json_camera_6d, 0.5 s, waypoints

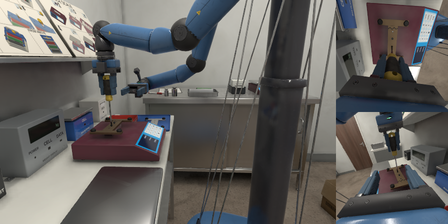R -176 -93 984, -24 30 -92, -97 -5 24, 70. L -234 -80 818, 2 97 25, 98 4 -20, 32. Base. Camera 363, -1 -97 -25
{"right": {"position": [-0.176, -0.093, 0.984], "rotation": [-0.027, -0.952, -0.305, -0.970, -0.048, 0.238], "gripper": 0.070}, "left": {"position": [-0.234, -0.080, 0.818], "rotation": [0.204, -0.250, 0.947, 0.979, 0.036, -0.201], "gripper": 0.032}, "base": [0.000, 0.000, 0.000]}

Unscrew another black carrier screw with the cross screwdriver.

{"right": {"position": [-0.177, -0.093, 0.983], "rotation": [-0.028, -0.952, -0.305, -0.970, -0.048, 0.238], "gripper": 0.070}, "left": {"position": [-0.234, -0.084, 0.817], "rotation": [0.401, -0.236, 0.885, 0.916, 0.086, -0.392], "gripper": 0.000}, "base": [0.000, 0.000, 0.000]}
